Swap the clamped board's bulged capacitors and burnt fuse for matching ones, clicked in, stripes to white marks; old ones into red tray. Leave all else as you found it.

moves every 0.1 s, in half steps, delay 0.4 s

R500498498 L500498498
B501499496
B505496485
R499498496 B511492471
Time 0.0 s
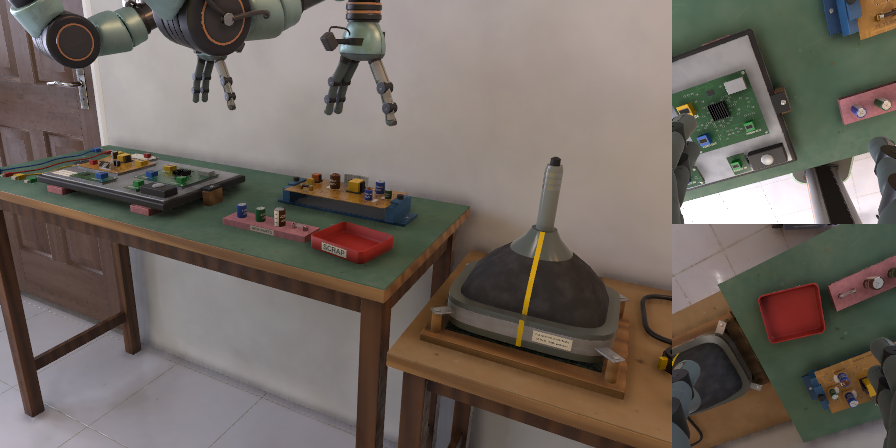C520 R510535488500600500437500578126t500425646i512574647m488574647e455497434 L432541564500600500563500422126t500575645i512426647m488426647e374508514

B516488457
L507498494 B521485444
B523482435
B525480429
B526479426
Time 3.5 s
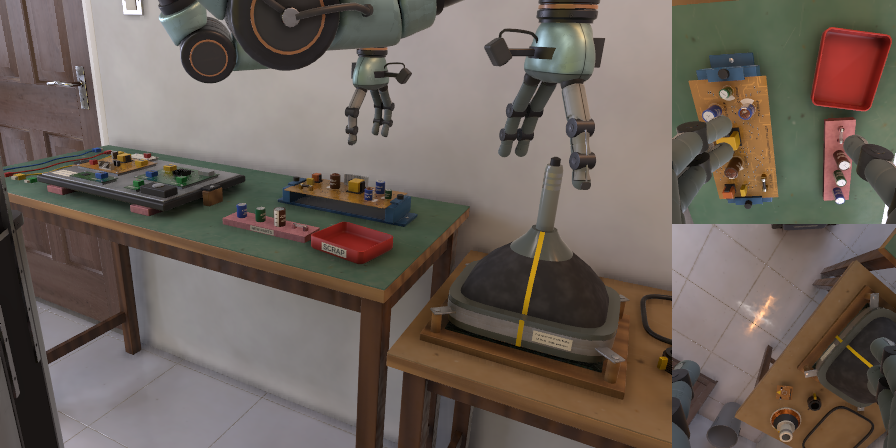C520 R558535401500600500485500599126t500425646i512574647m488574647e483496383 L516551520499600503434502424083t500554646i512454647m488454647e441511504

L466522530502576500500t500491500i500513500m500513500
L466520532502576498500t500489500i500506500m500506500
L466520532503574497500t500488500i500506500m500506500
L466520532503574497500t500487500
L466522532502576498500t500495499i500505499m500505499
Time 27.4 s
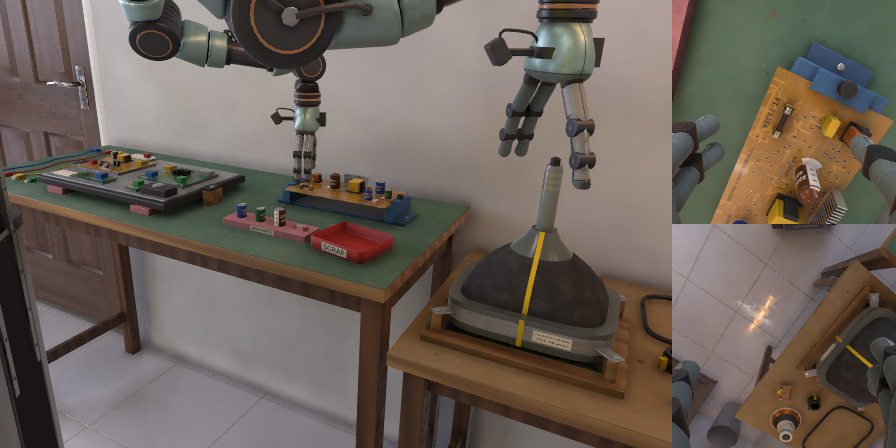C520 R558535401500600500485500599126t500425646i512574647m488574647e483496382 L485579554500600500515500599097t500559646i512444647m488447647e411502528

L497498497500512500500t500496500i500505500m500505499
L497498497500512500500t500496500i500505500m500505497
L498498498500512500500t500496500i500505500m500505495
L498498498500510500500t500496500i500505498m500505493
L498498498500510500500t500496500i500505496m500505493
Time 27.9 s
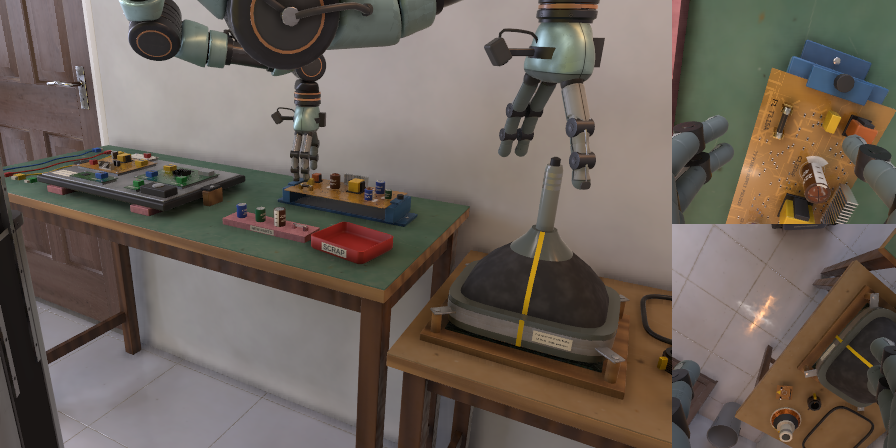C520 R558535401500600500485500599126t500425646i512574647m488574647e483496382 L485579554500600500526500596085t500554646i512450647m488454646e411502528

L497498497500512500500t500496500i500506493m500505493
L497496497502512498500t500496499i500505493m500505493
L497498497502512498500t500496497i500504493m500505493
L498498498500512500500t500495495i500504493m500504496
L498498498500512500500t500495493i500504493m500504498
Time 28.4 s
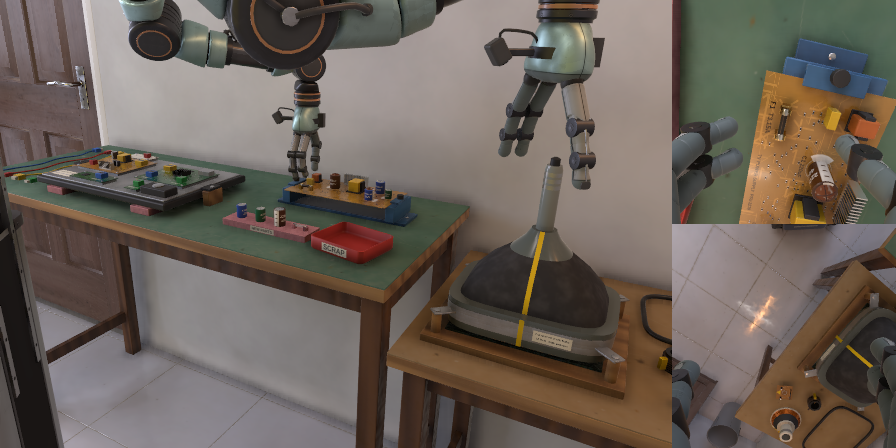C520 R558535401500600500485500599126t500425646i512574647m488574647e483496382 L485579554500600500536500593070t500548646i512459644m488463638e411502528

L498496498500512500500t500495493i500505495m500504500
L498498498500512500500t500495492i500505497m500505500
L497498497500512500500t500495493i500505499m500505500
L497498497500512500500t500496494m500505500
L497498497500512500500t500496496i500505500m500505500
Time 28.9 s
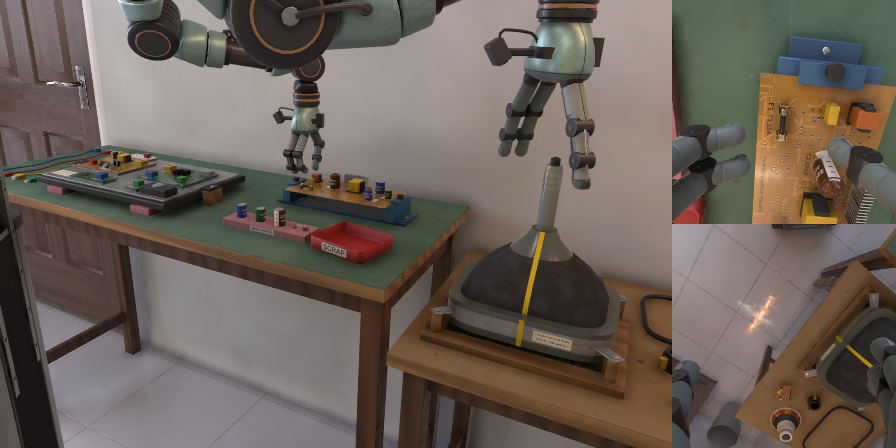C520 R558535401500600500485500599126t500425646i512574647m488574647e483496382 L485579554500600500546500589055t500540639i512467633m488470631e411502528

L498498498500512500500t500496498i500505500m500505500
L498498498500512500500t500496500i500505500m500505500
L498496498500510500500t500497500i500505500m500505500
L497496497500510500500t500493500i500505500m500505500
L497498497502510500500i500505500m500505500
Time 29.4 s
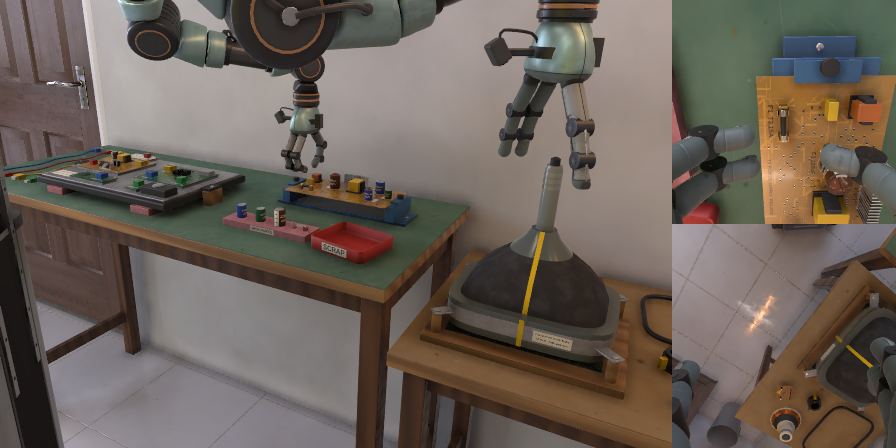C520 R558535401500600500485500599126t500425646i512574647m488574647e483496382 L484579554500600500556500583040t500533630i512473631m488477631e411502528

L498498498502508500500t500494500i500505500m500505500
L498498498500504500500t500495500i500505500m500505500
L498498498500502500500t500495500i500505500m500505500
L497498497500502500500t500495500i500505500m500505500
Lt500495500i500505500m500505500
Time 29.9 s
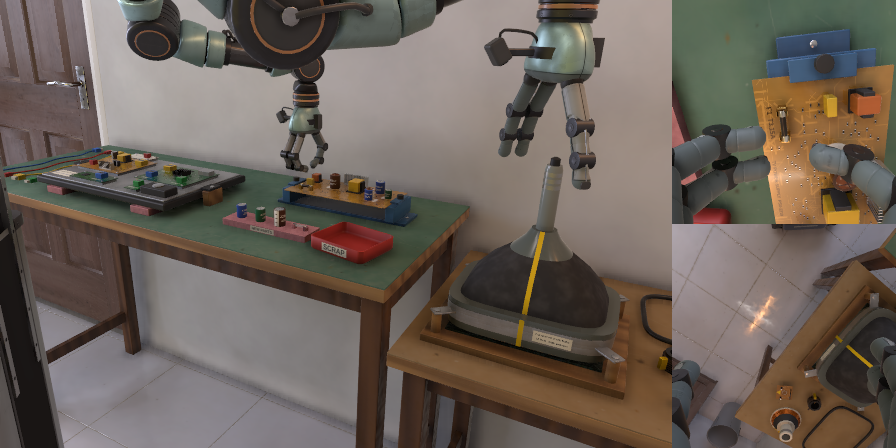C520 R558535401500600500485500599126t500425646i512574647m488574647e483496382 L484579554500600500564500577026t500525630i512481631m488484631e411502528

Lt500495500i500505500m500505500
Lt500495500i500505500m500505500
Lt500495500i500505500m500504500
Lt500495500i500506500
Lt500495500
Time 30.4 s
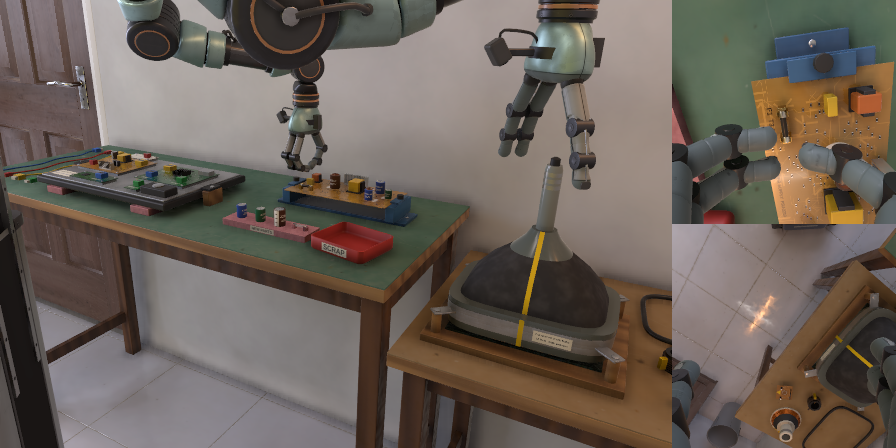C520 R558535401500600500485500599126t500425646i512574647m488574647e483496382 L484579554500600500565500576011t500518630i512488631m488491631e411502528

Lt500495499
Lt500495499
Lt500498499i500502499m500502499
Lt500491494i500508495m500508495
Lt500487490i500512492m500512492
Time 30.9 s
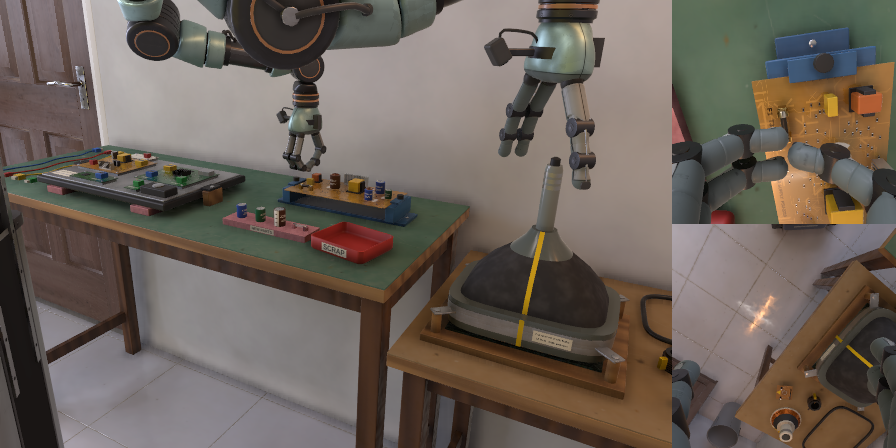C520 R558535401500600500485500599126t500425646i512574647m488574647e483496382 L484579554500600500565500576000t500511630i512495631m488496631e411502528

L498498498t500493493i500505495m500505495
L498500498t500505500i500492500m500492500
L498504498500502500500t500515504i500483502m500482502
L497506497500504500500t500516505i500483503m500482503
L495508497500506500500t500511502m500488502
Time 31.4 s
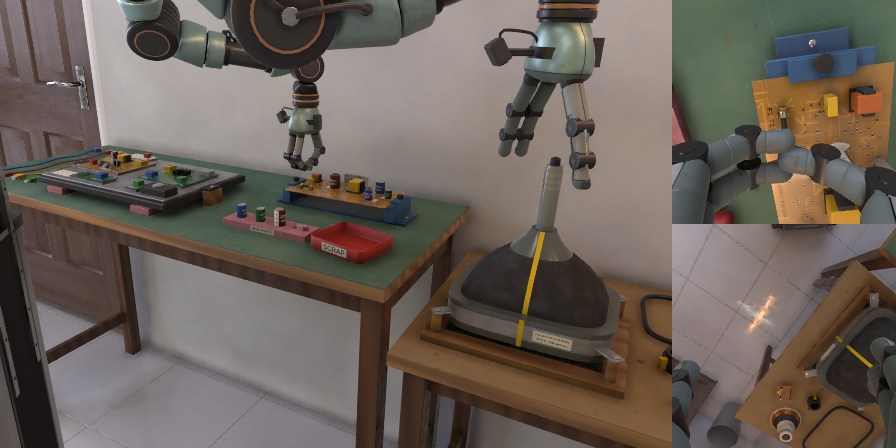C520 R558535401500600500485500599126t500425646i512574647m488574647e483496382 L484579554500600500565500576000t500504627i512499628m488500628e411502528

L495512497500506500500
L495512495500506500500
L495512495502506500500
L495510497502506500500
L495508497500506500500
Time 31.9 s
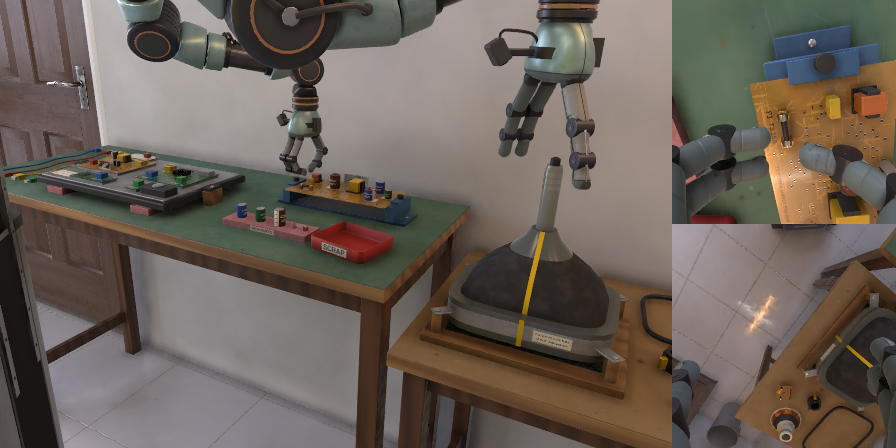C520 R558535401500600500485500599126t500425646i512574647m488574647e483496382 L484581554500600500567500574020t500520630i512482631m488482631e411503528

L498504498
L498502498
L497500497
hold
hold
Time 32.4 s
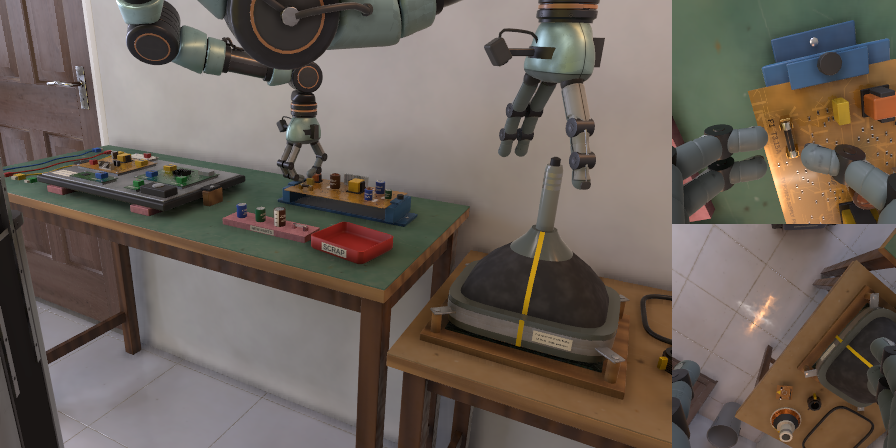C520 R558535401500600500485500599126t500425646i512574647m488574647e483496382 L483585553500600500571500570022t500520629i512481631m488481631e411504526

hold
L500508498
L500518498
L500520498
L500514498
L498512498
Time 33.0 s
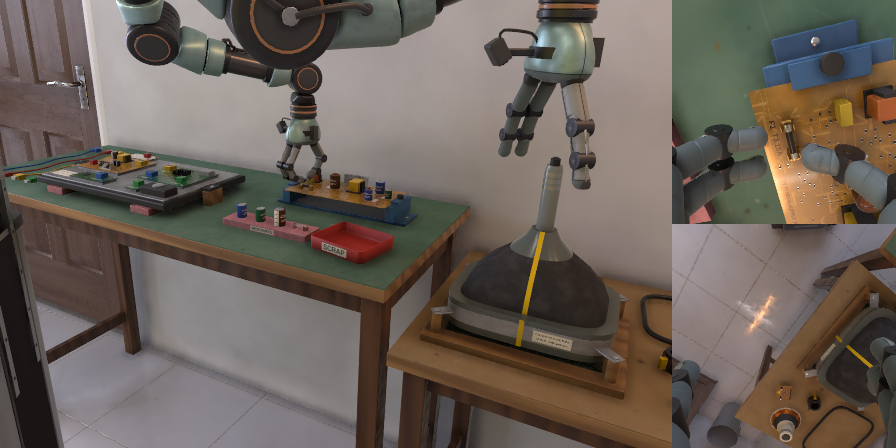C520 R558535401500600500485500599126t500425646i512574647m488574647e483496382 L483585553500600500571500570022t500520629i512481631m488481631e411504526

L498510498
hold
hold
hold
L498498498
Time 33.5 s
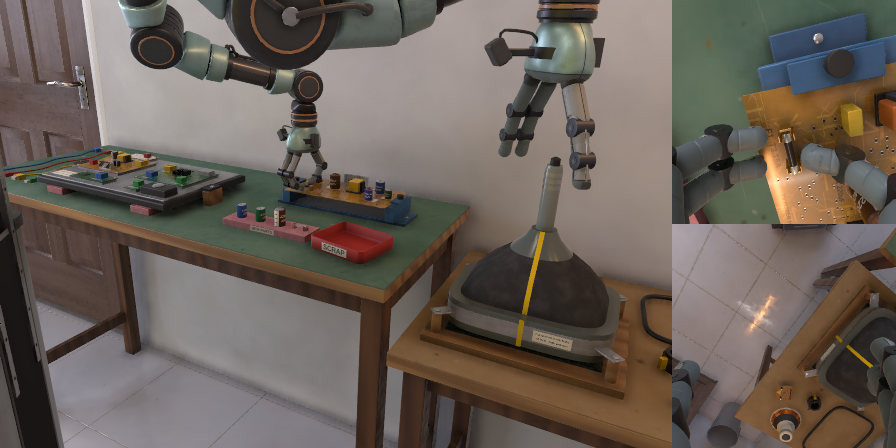C520 R558535401500600500485500599126t500425646i512574647m488574647e483496382 L483590553500600500571500570022t500520629i512481631m488481631e413506524

Lt500495500i500504500m500504500
Lt500494500i500505500m500505500
Li500505500m500505500
Lt500497500i500505500m500505500
Lt500502500i500505500m500505500
Li500505500m500505500
Li500503500m500505500
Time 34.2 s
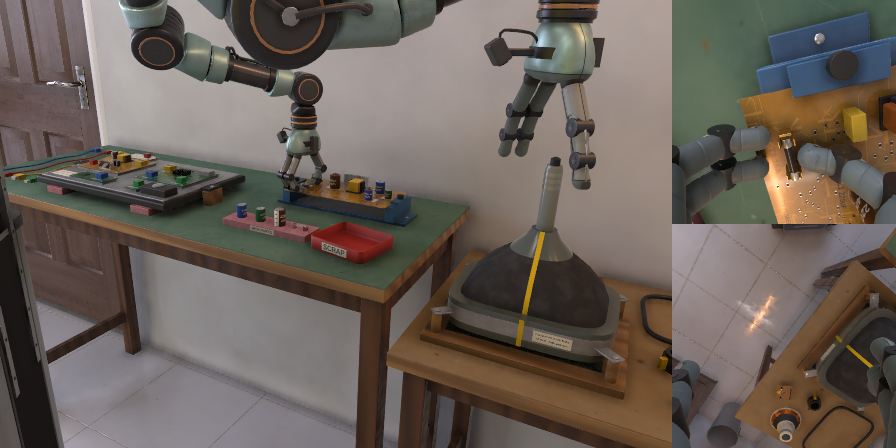C520 R558535401500600500485500599126t500425646i512574647m488574647e483496382 L483591553500600500571500570016t500517629i512484631m488484631e414506523

Li500500499m500505500
Lm500505500
Lt500496498i500504498m500502498
Lt500487494i500511495m500507495
Lt500479487i500518490m500513490
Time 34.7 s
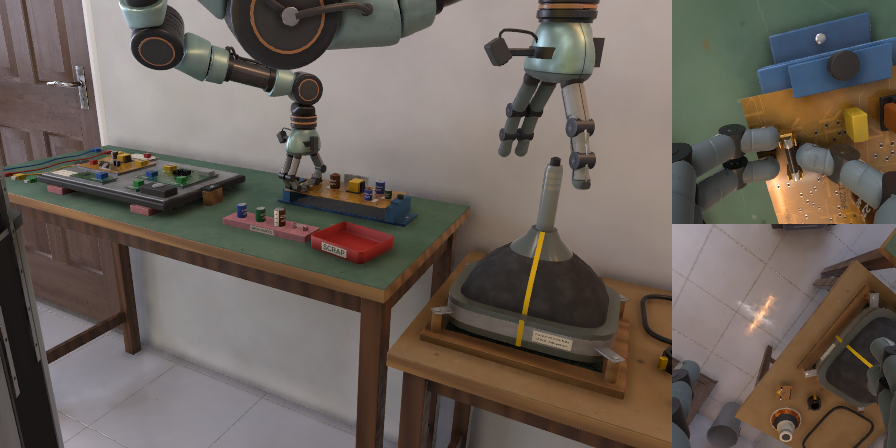C520 R558535401500600500485500599126t500425646i512574647m488574647e483496382 L483591553500600500571500570010t500517629i512489631m488491631e414506523

Lt500476481i500522484m500517487
Lt500478482i500522484
Lt500477482i500525483m500518487
Lt500477483
L499496496502502498500
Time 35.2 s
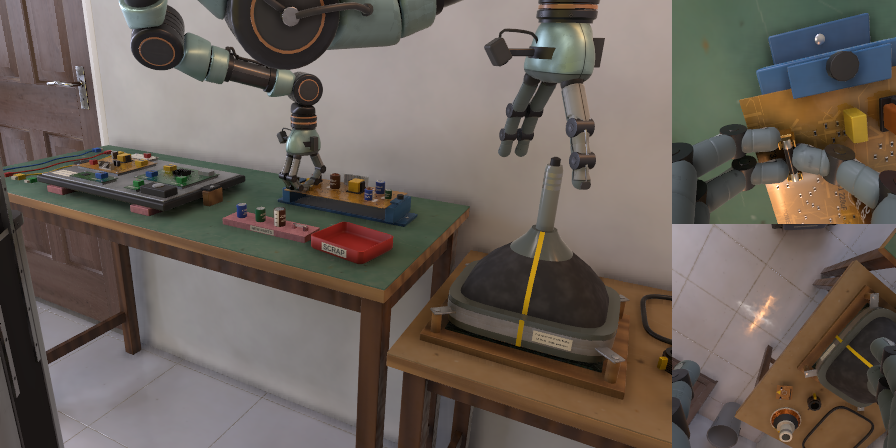C520 R558535401500600500485500599126t500425646i512574647m488574647e483496382 L483591554500600500571500570002t500513628i512490630m488496628e414506523

Li500525482
hold
hold
L499494496
L499492496
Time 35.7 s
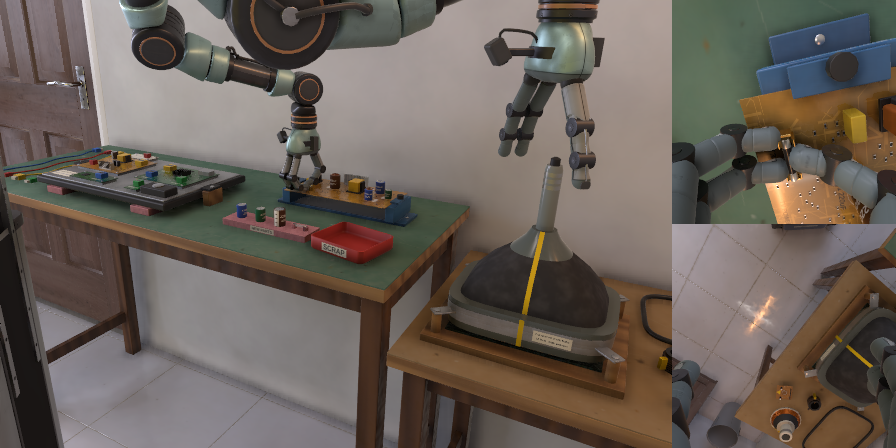C520 R558535401500600500485500599126t500425646i512574647m488574647e483496382 L483591554500600499571501570001t500512628i512490631m488496629e414506523

L499488496
L499486494t500479484i500526479m500519484
L499484494
L499480494
L499474496
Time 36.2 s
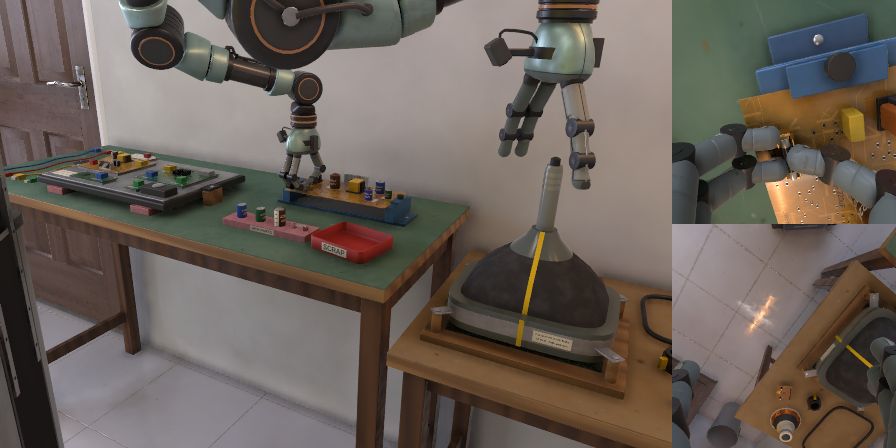C520 R558535401500600500485500599126t500425646i512574647m488574647e483496382 L483591554500600500571500570001t500510627i512489632m488496630e414506524

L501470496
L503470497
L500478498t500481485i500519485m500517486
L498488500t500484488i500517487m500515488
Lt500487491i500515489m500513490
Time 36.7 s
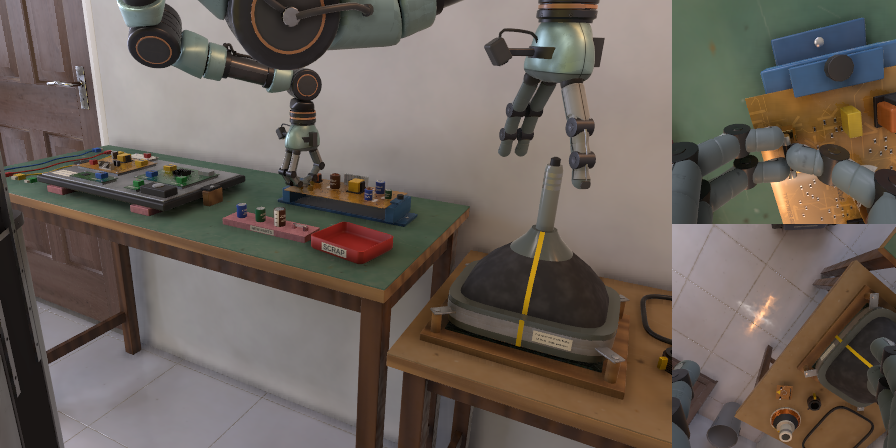C520 R558535401500600500485500599126t500425646i512574647m488574647e483496382 L482588553500600499571500570000t500510628i512493630m488497630e412505525

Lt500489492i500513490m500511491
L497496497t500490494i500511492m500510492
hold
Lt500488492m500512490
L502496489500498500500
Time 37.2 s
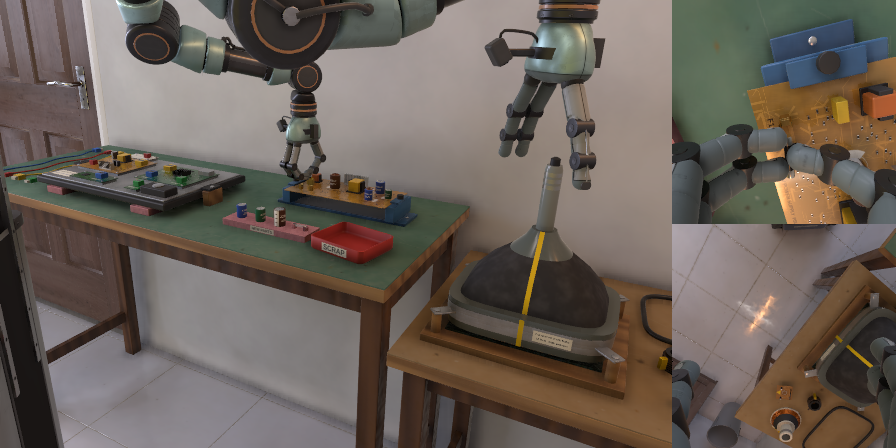C520 R558535401500600500485500599126t500425646i512574647m488574647e483496382 L483585553500600500572500570000t500511629i512495630m488496630e411504526

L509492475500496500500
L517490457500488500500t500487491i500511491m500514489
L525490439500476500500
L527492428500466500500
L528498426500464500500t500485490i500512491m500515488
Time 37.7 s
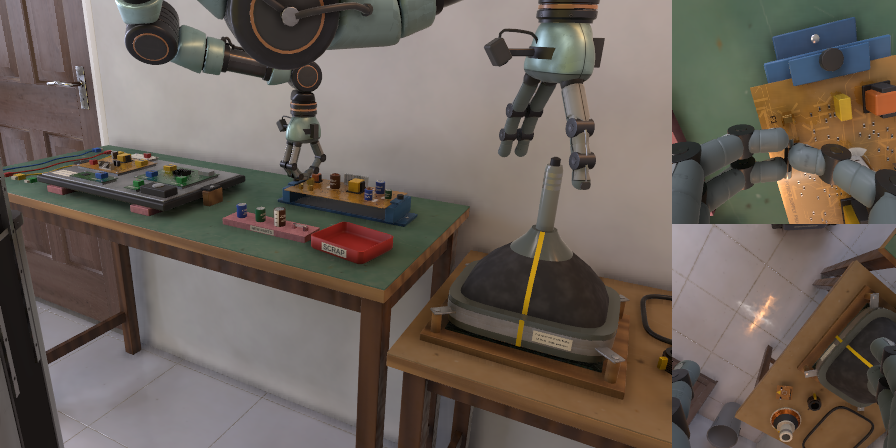C520 R558535401500600500485500599126t500425646i512574647m488574647e483496382 L483584552500600500571500570000t500512629i512495630m488495630e411504526

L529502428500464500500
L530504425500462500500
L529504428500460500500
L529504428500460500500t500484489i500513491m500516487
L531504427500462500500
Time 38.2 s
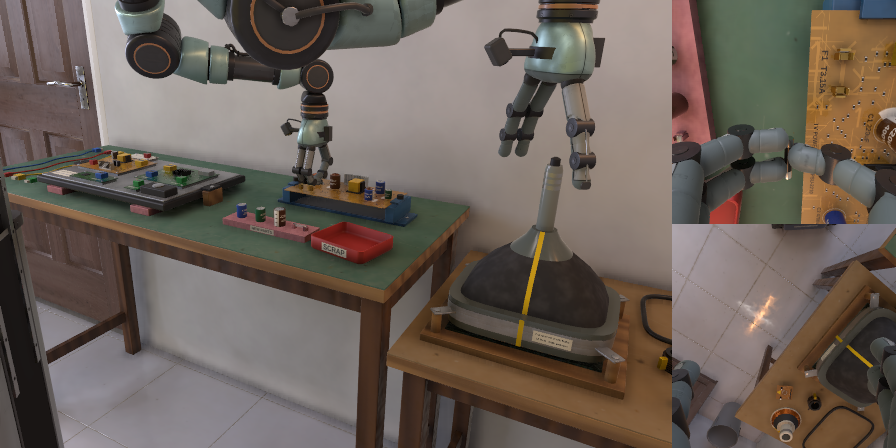C520 R558535401500600500485500599126t500425646i512574647m488574647e483496382 L490583536500600500551500586000t500512629i512495630m488495630e413510518

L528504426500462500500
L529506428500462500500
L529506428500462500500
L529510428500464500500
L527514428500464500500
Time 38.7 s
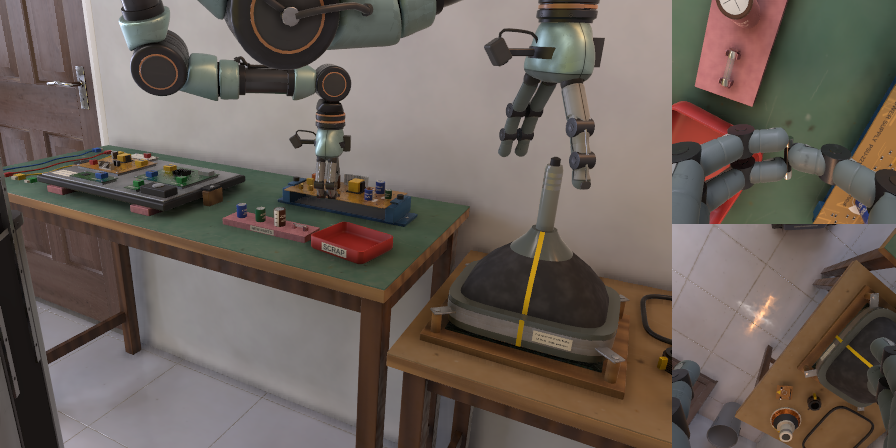C520 R558535401500600500485500599126t500425646i512574647m488574647e483496383 L498585517500600500518500598000t500512629i512495630m488495630e420517503

L523518437500472500500
L519516450500484498500
L513512468500492498500
hold
L499500496
